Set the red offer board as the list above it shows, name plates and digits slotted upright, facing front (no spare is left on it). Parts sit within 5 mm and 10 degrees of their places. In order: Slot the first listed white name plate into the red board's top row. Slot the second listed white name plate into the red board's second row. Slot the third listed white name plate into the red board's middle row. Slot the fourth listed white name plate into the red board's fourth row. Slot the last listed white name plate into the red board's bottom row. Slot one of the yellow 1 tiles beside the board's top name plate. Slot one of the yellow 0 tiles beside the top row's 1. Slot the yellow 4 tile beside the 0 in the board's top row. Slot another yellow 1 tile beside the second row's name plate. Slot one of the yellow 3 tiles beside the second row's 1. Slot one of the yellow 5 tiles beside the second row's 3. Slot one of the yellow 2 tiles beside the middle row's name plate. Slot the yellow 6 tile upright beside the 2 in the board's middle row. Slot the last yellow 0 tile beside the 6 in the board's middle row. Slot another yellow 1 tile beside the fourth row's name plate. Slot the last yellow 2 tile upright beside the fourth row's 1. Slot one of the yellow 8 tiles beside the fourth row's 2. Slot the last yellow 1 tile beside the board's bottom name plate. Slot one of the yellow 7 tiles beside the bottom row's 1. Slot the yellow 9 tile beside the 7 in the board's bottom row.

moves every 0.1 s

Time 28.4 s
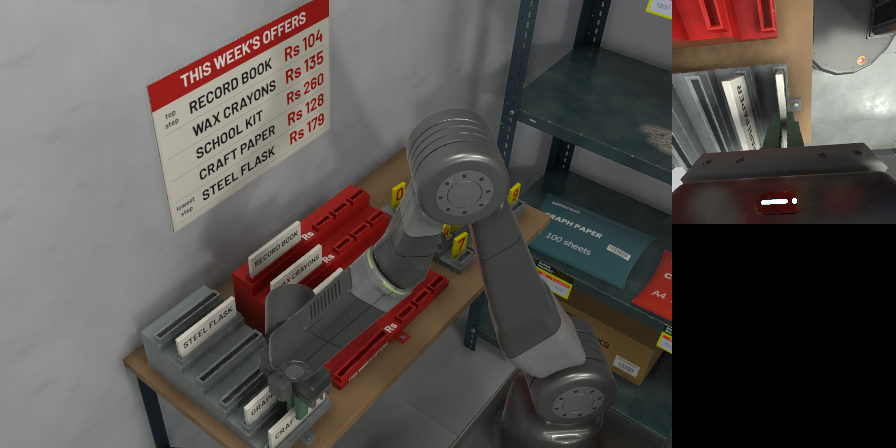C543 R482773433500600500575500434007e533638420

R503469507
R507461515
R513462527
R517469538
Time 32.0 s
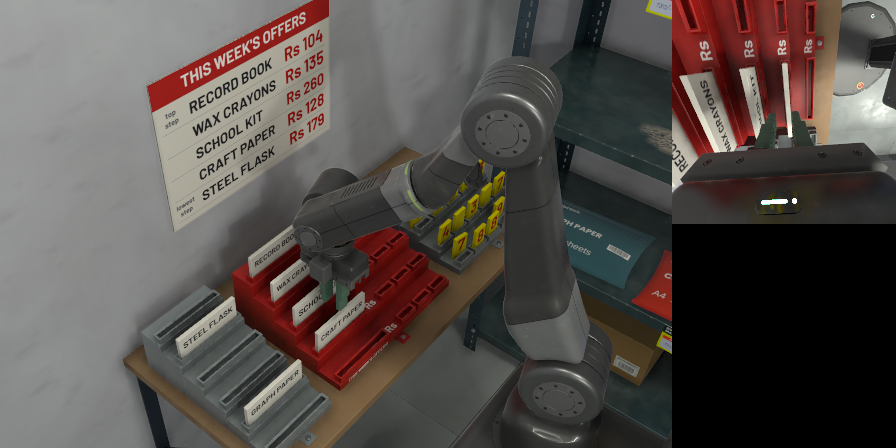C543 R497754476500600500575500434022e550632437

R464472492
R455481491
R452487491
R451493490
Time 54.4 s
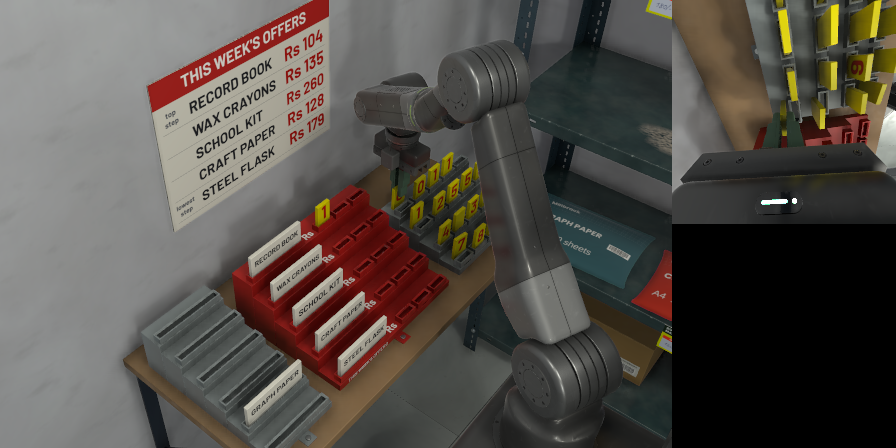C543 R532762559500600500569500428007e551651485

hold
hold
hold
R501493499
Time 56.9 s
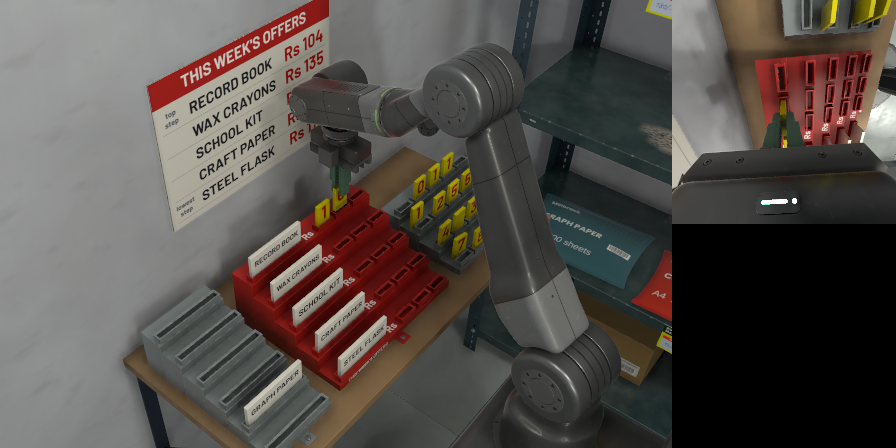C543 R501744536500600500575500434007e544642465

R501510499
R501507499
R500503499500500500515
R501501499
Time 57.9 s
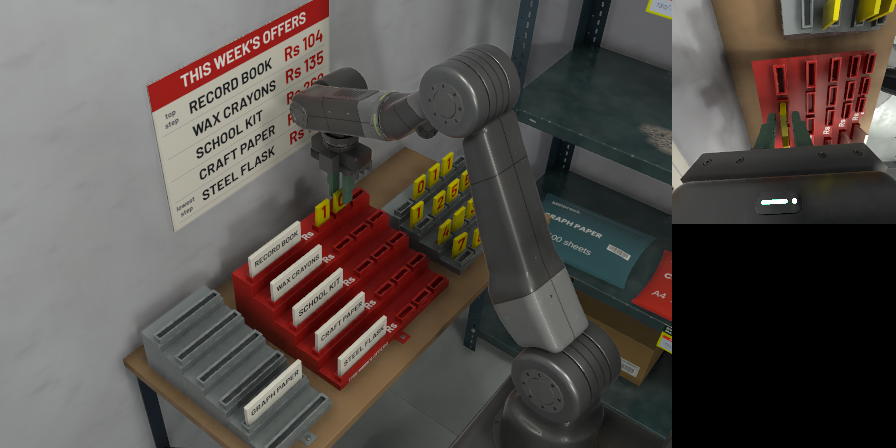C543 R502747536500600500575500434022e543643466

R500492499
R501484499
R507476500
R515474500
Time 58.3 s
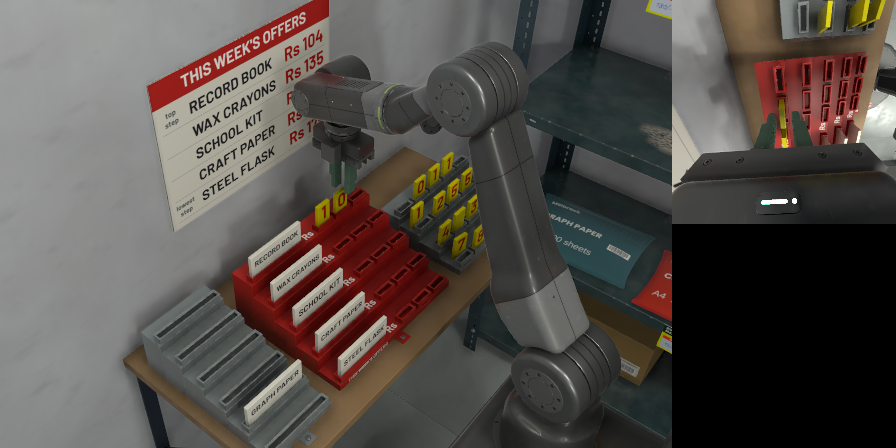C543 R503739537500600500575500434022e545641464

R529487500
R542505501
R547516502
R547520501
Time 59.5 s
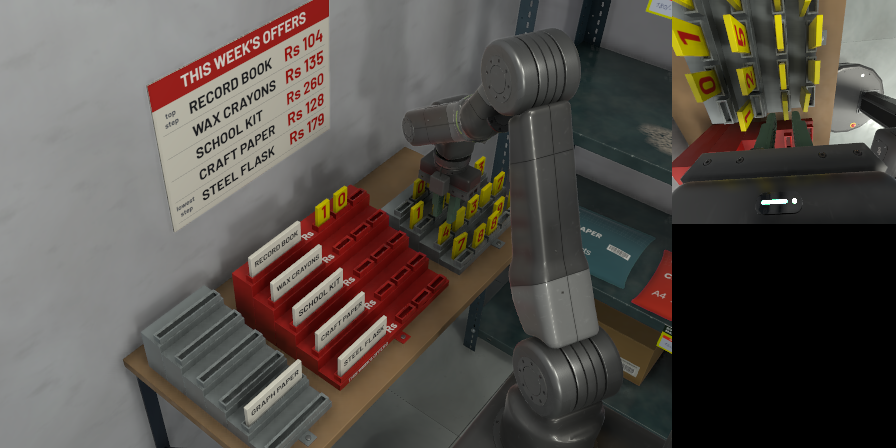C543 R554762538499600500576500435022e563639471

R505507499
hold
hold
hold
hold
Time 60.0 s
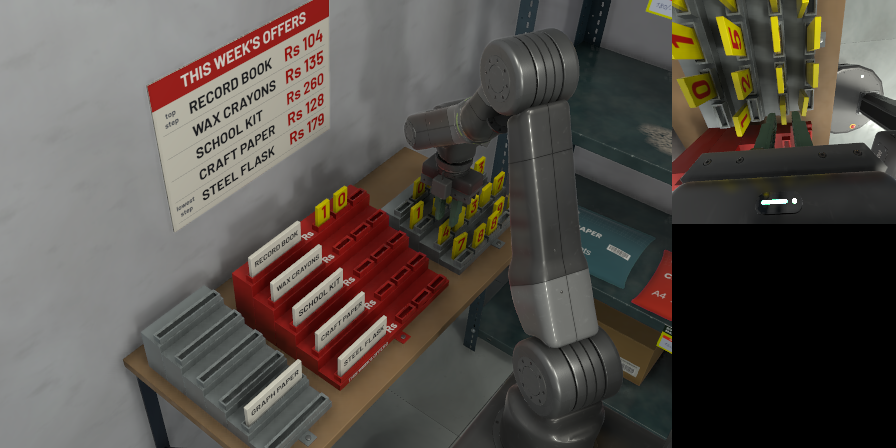C543 R554763538500600500576500435022e563640472

R500507500501501499500
R500514500
R500516499
R500512499
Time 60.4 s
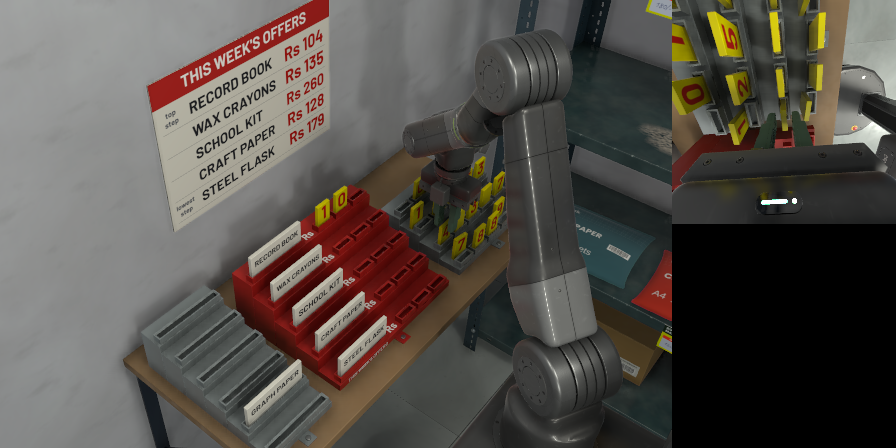C543 R554768538500600500575500434022e561642475

R500506499
hold
hold
R500499499500500500478
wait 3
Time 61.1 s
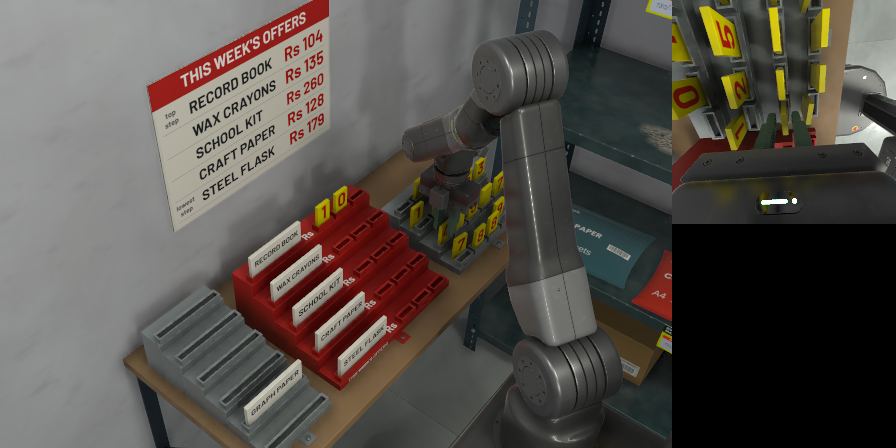C543 R554770539500600500575500434022e561643477

hold
hold
hold
hold
R501492498
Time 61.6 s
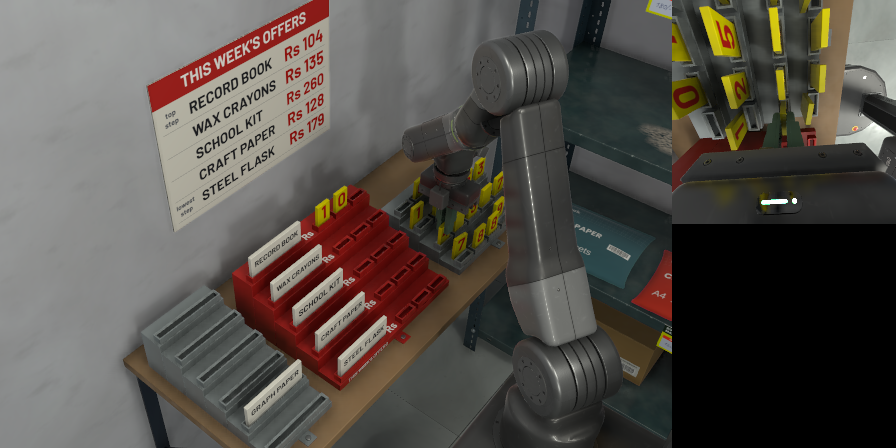C543 R554770539500600500575500434007e561643477

R500483499
R496470500
R491460500
R479458502
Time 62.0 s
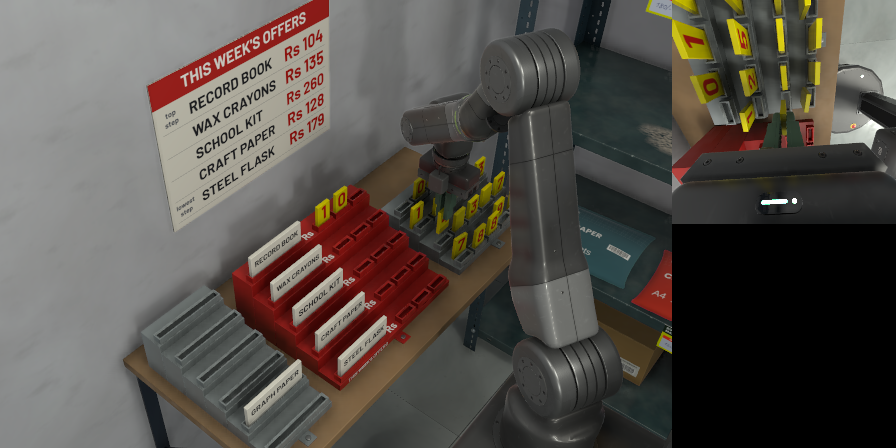C543 R553761539500600500575500434007e563638470

R467463504
R458471506
R454476507
R452481507
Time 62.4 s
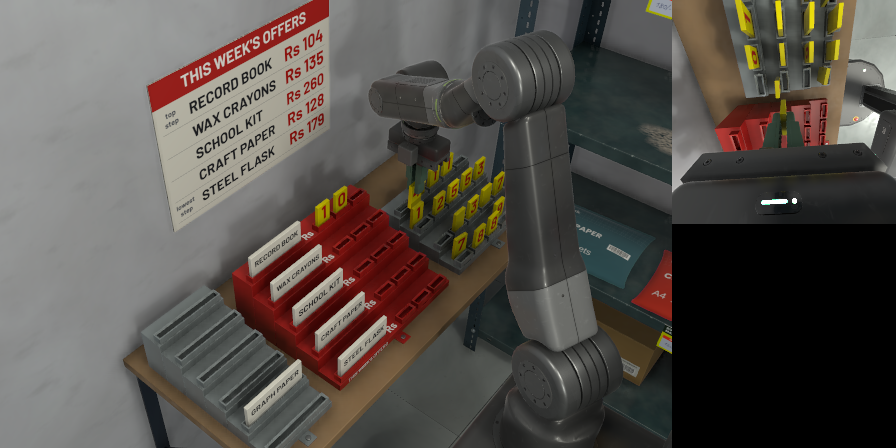C543 R535745542501600500575500434007e558638466

R451484507
R452489507
R456494506
R468500504
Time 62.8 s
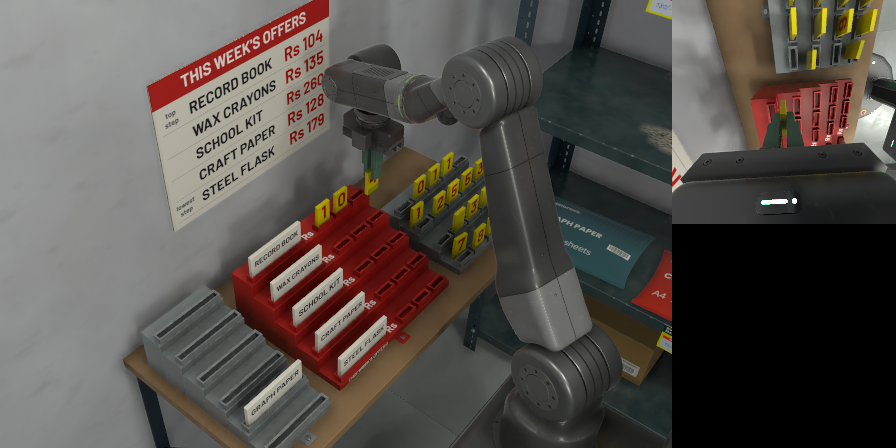C543 R517740545501600500575499434007e549642469

R481504502
R493504500
hold
hold
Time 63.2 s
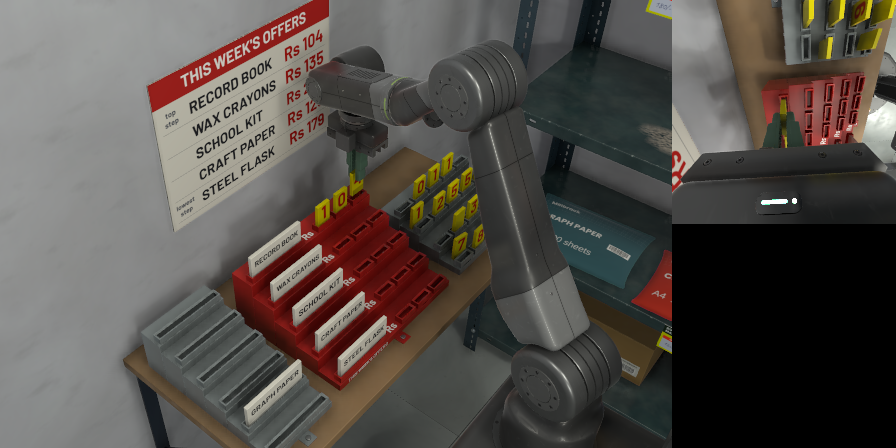C543 R510741546501600500575500434007e546644470

hold
R501502499
R501506499500500501500
R501509499
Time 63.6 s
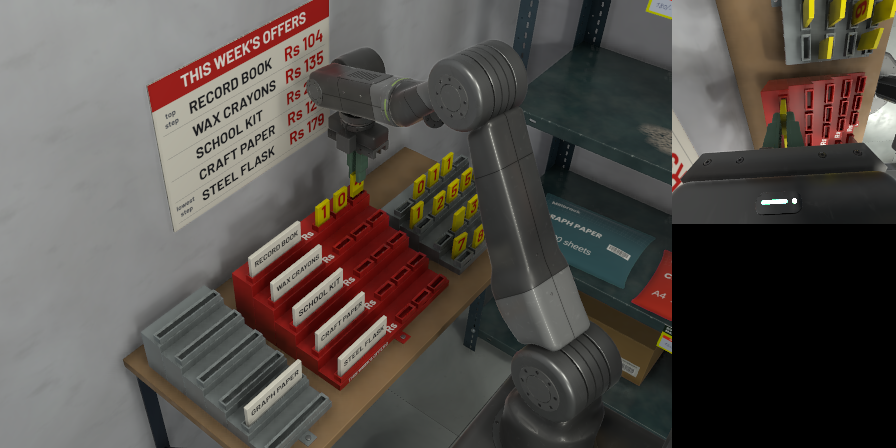C543 R510743546500600500575500434007e546644471

R501510499
R500507499
R500504499500499500515
hold
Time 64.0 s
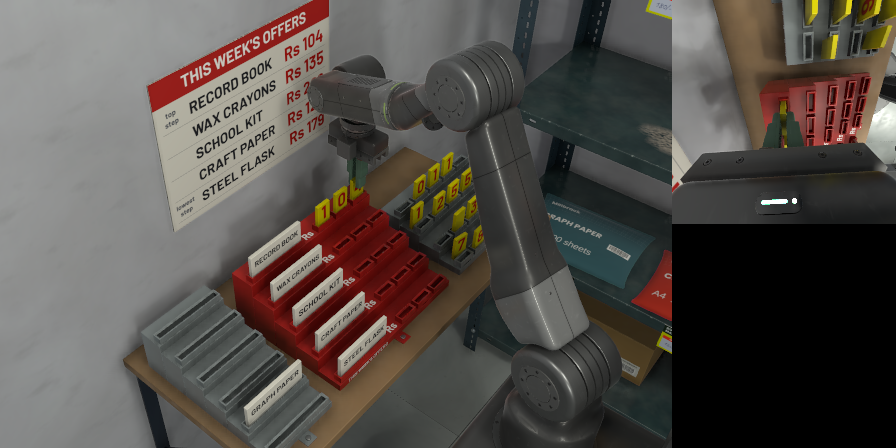C543 R510746546500600500576500435007e545645472

hold
hold
hold
hold
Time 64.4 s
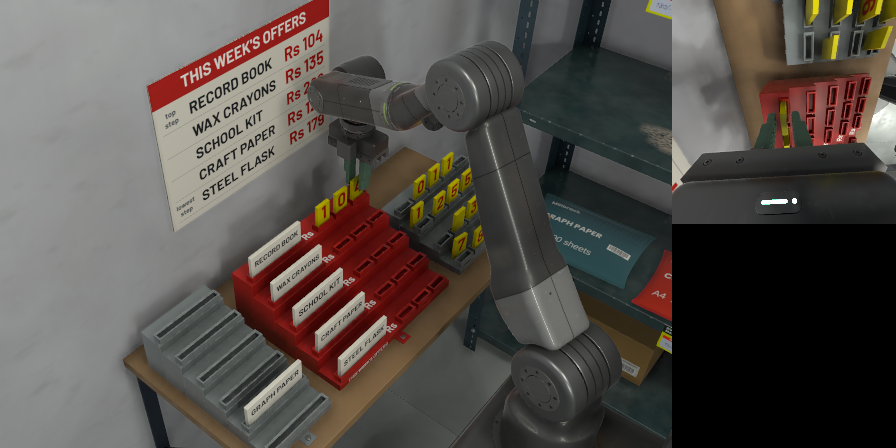C543 R510746546500600500576500435022e545645472

hold
hold
R501491499
R502483500
R511475507
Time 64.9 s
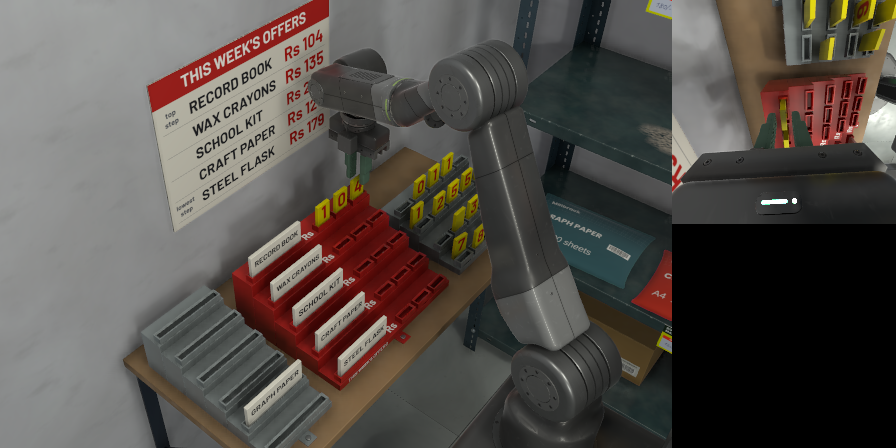C543 R510742546500600500576500435022e546644471

R522473514
R534483522
R541498527
R543510529
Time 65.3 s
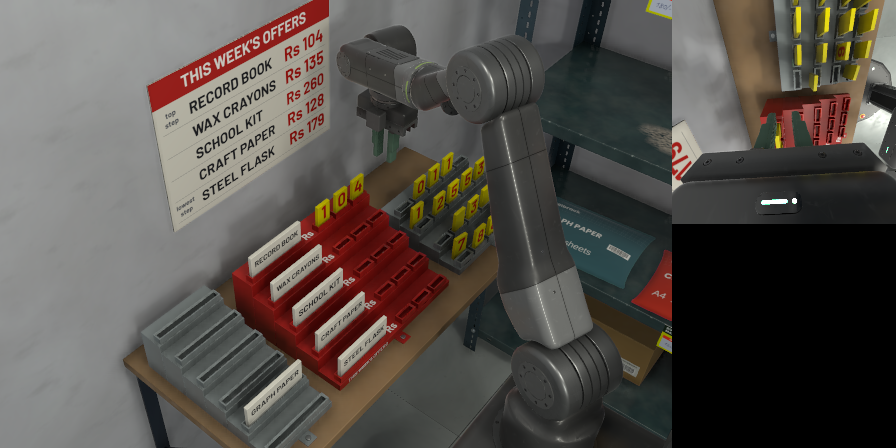C543 R526737557499600500576500435022e552643474

R542516528
R541521526
R539523525501499500500
R536525524
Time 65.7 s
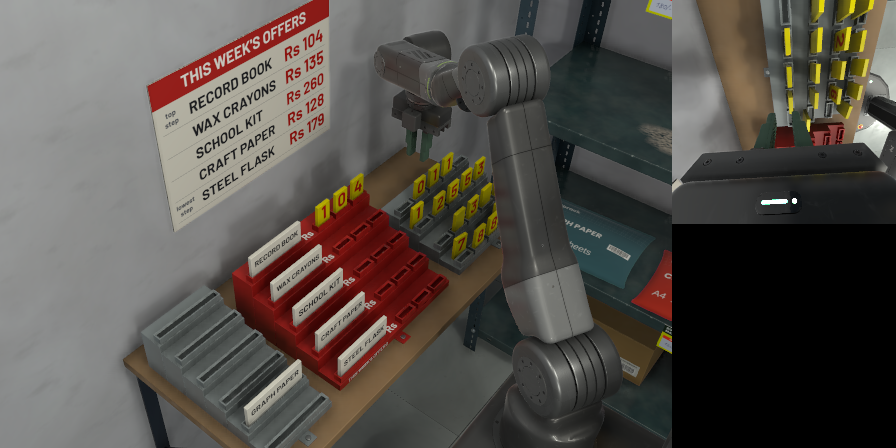C543 R543746569499600500576501435022e557648484

R532526521
R522522514
R512515506
R505507502
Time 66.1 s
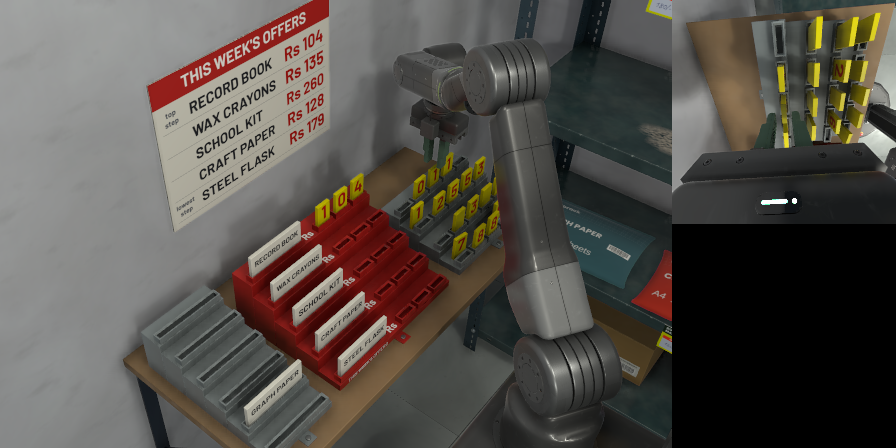C543 R552755574499600500576501435022e560654492

hold
hold
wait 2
R500507499500501499500
R500514499
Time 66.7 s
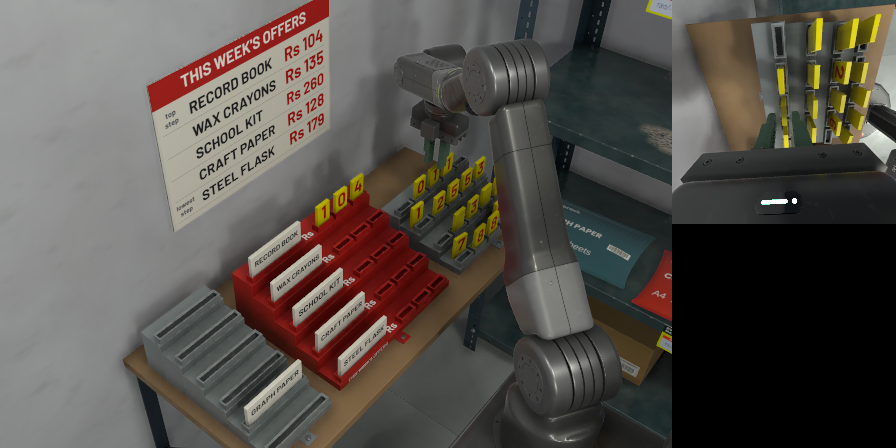C543 R552757575500600500576500435022e560654493

R500516499
R500512499500501500500
R500506498
R500501498500500500500
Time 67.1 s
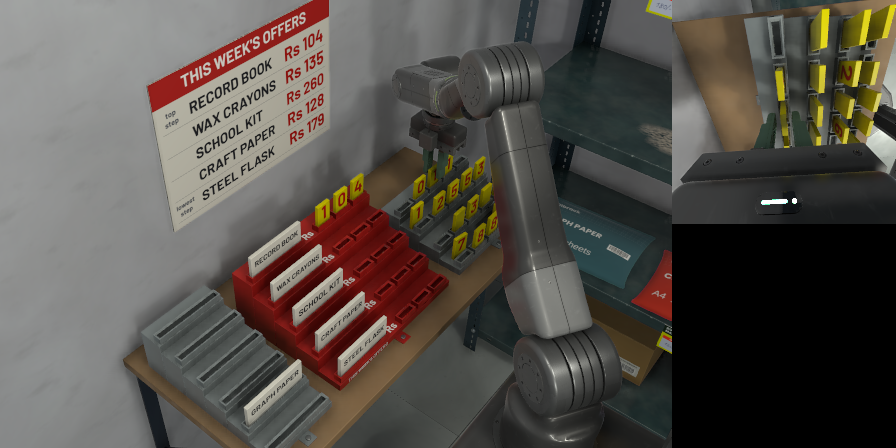C543 R552762575500600500575500434022e559657495

hold
R500499499500500500478
hold
R500499499
hold
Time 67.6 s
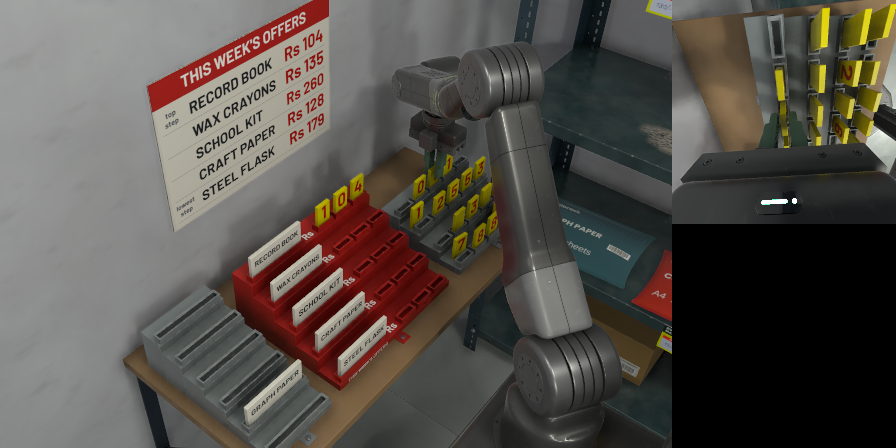C543 R552762575500600500575500434007e559657495

hold
hold
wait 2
R500492499
R500483499
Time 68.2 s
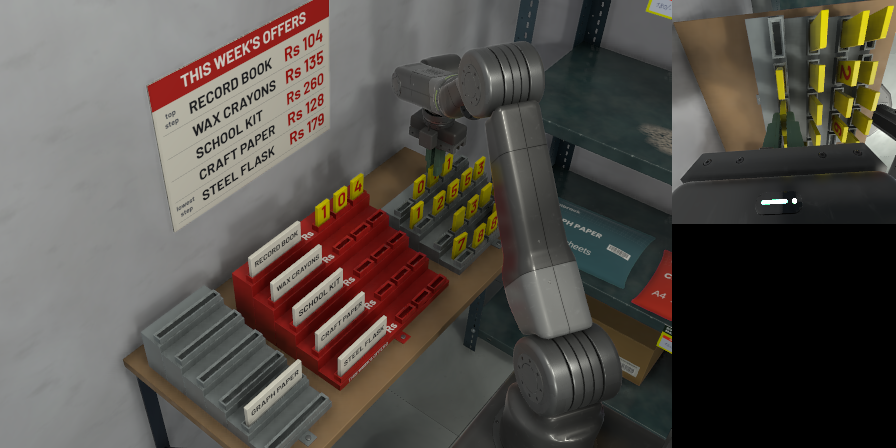C543 R552760575500600500575500434007e559656495

R500469498
R499459496
R490458487
R481464477
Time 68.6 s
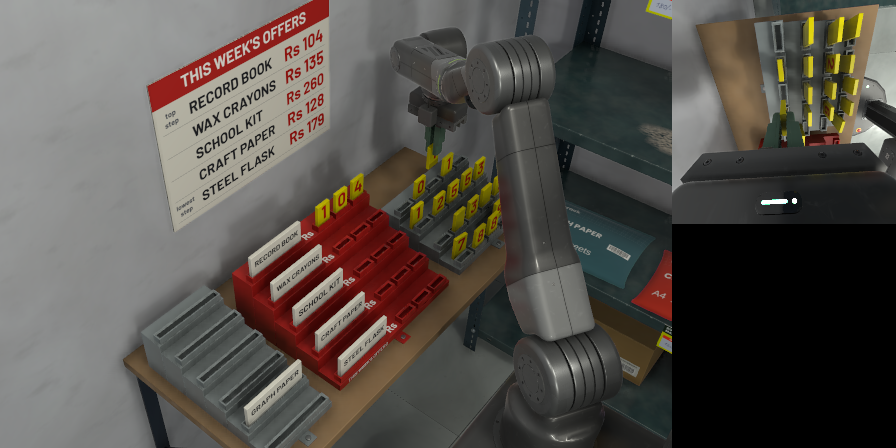C543 R549744571500600500575500434007e560650488

R474475468
R469484463
R467492461
R467496460
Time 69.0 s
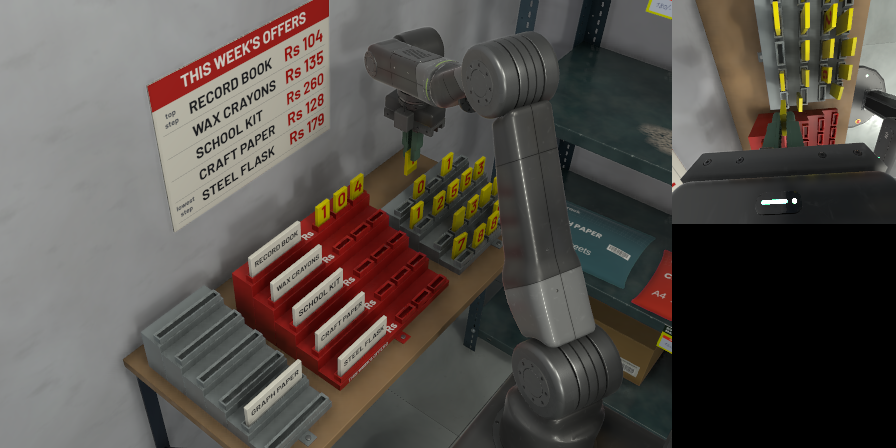C543 R535738556501600500575500434007e557643475

R467499460
R467501460
R467504460
R468506460
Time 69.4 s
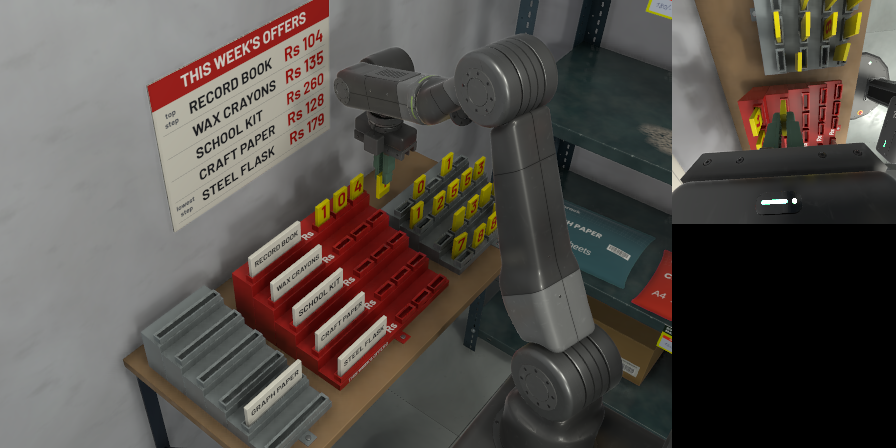C543 R520740539501600500575500434007e553638465

R468508461
R468509462
R470511463
R473513467
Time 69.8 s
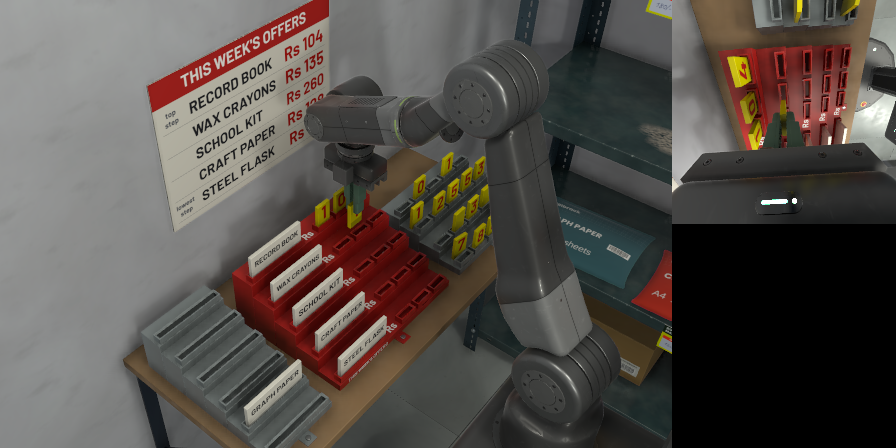C543 R506745523501600500575500434007e549637457

R482512477
R490510487
R496505494
hold
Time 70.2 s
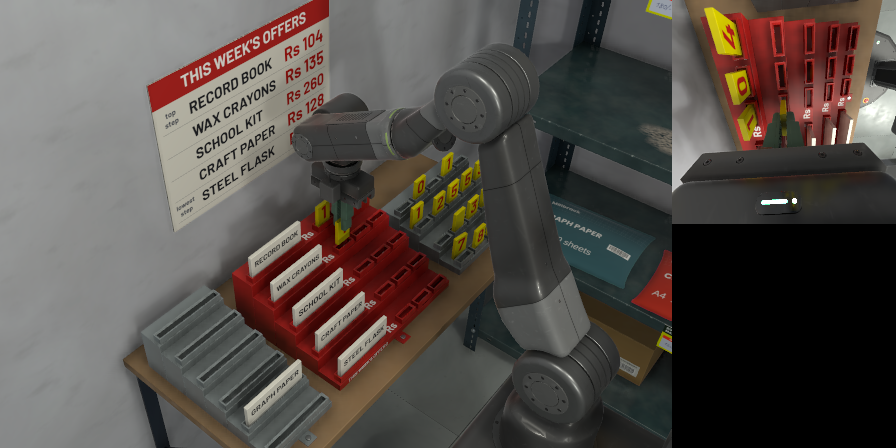C543 R502748518500600500575500434007e546637456

R501499499
hold
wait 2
R501503500
R502507501
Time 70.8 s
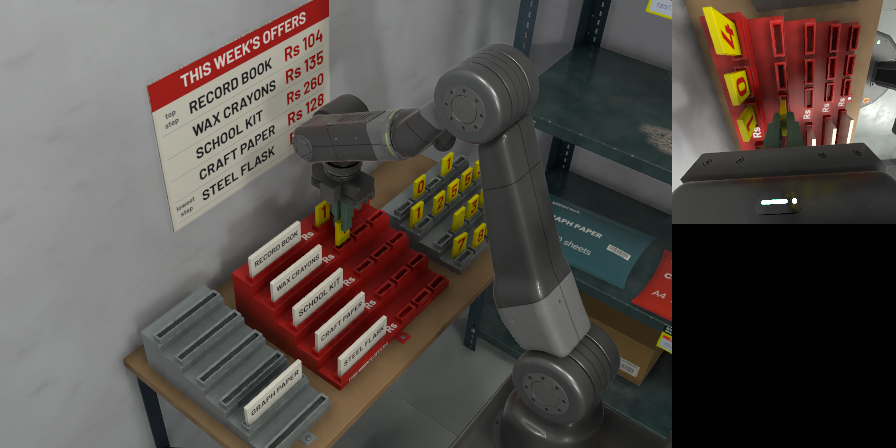C543 R502749518500600500575500434007e546637456

R502510500500499500500
R501510499
R501507499
R501504499500500500515
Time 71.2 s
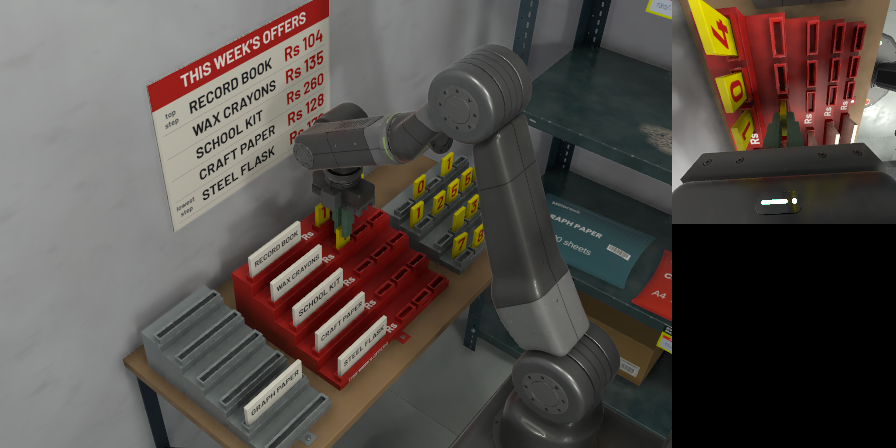C543 R502753518500600500576500435007e544639457

hold
hold
hold
hold
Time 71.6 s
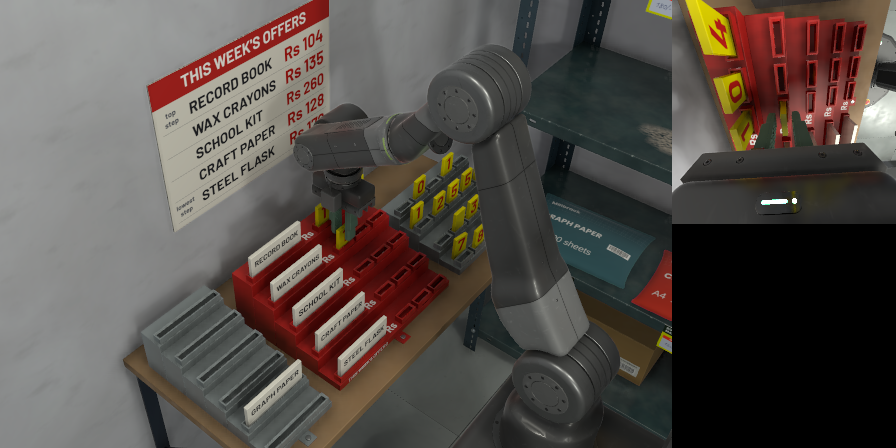C543 R502753518500600500576499435022e544639458

hold
hold
hold
hold
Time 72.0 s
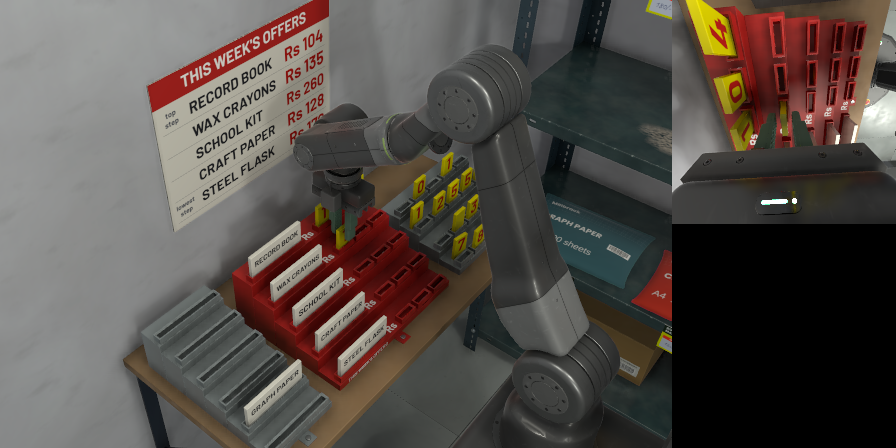C543 R502753518500600500576499435022e544639458

R501493499
R502484500
R509475504
R518471510
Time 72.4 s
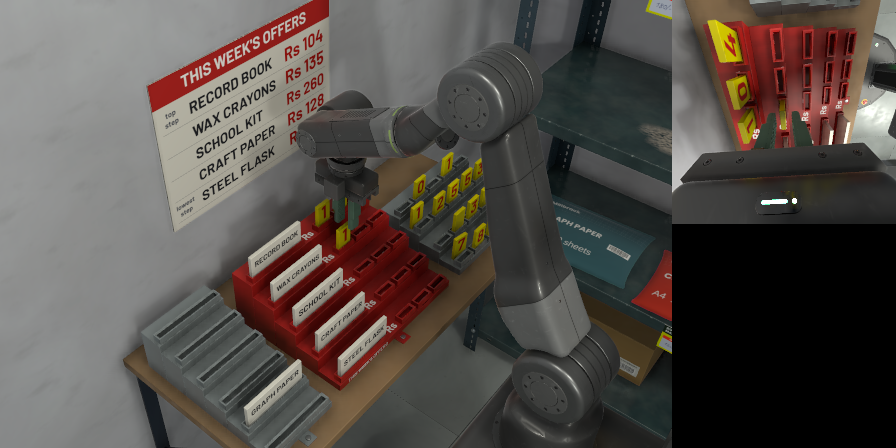C543 R504747519500600500576499435022e547637456

R531477517
R540488522
R544497525
R544502525
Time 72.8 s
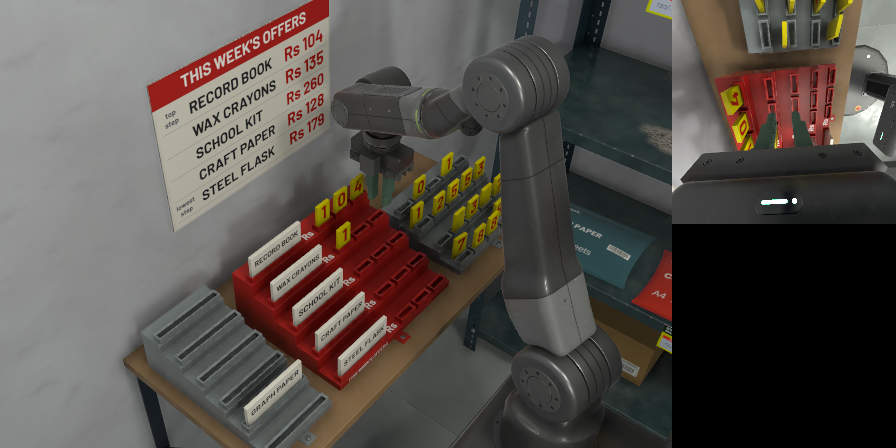C543 R522741530500600499576500435022e555635457

R544505525
R544507525501500500500
R544509524
R543511523
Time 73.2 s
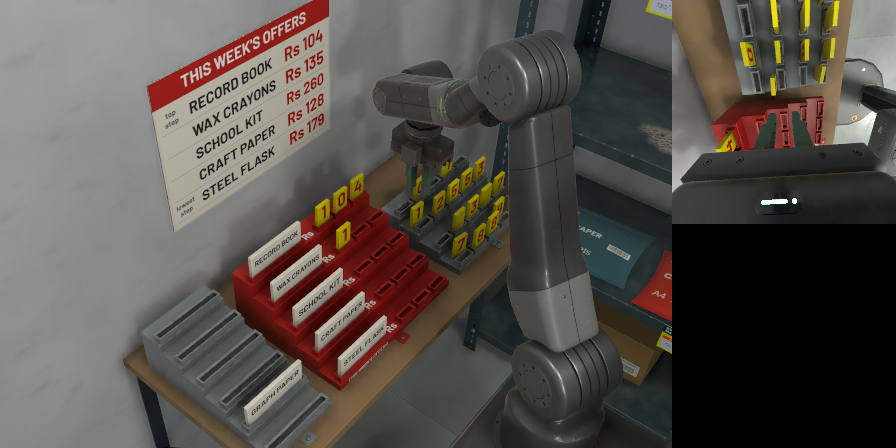C543 R541745540500600500576500435022e560636464

R542512524
R542514524
R541516523
R540519522500499500500
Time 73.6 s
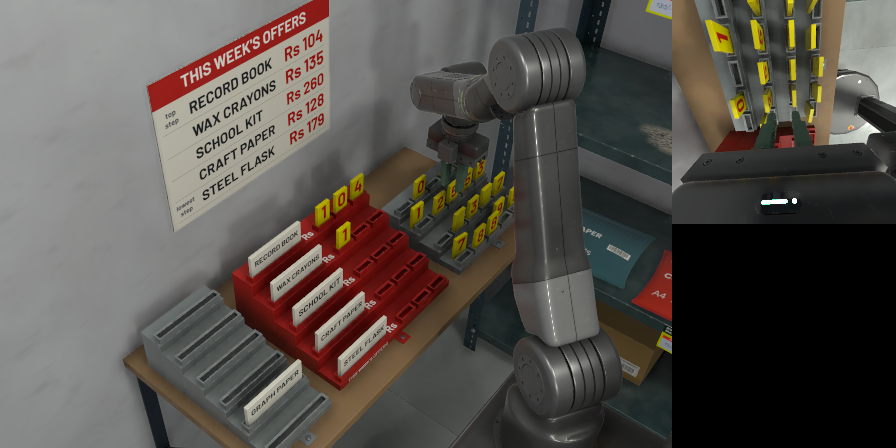C543 R560752551500600500576500435022e565640474

R536523520
R531525517
R519521510
R509515504
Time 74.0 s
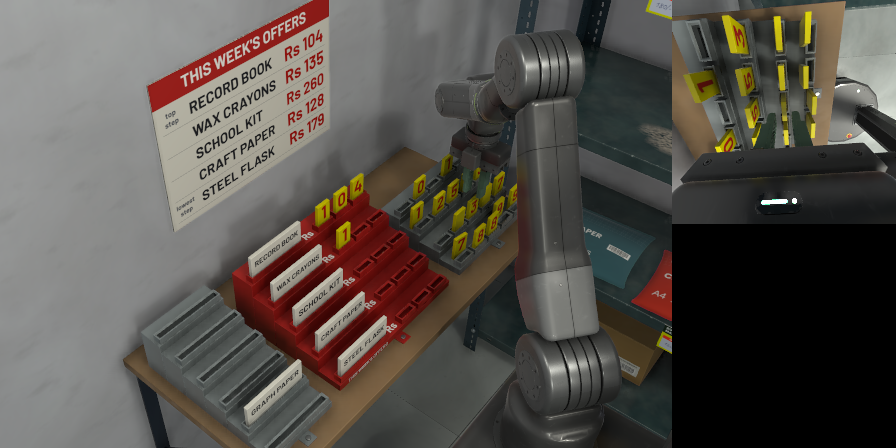C543 R571762558499600499577500436022e569646484

R502507500
hold
hold
R500499499
R500500499
